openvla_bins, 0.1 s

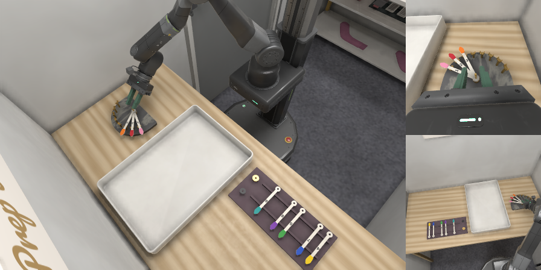R -319 -138 1193, -46 85 26, -77 -53 36, 29. Base. Camera 1864, -7 -49 -87

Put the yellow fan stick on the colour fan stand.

140 132 116 129 129 126 66 128 128 128
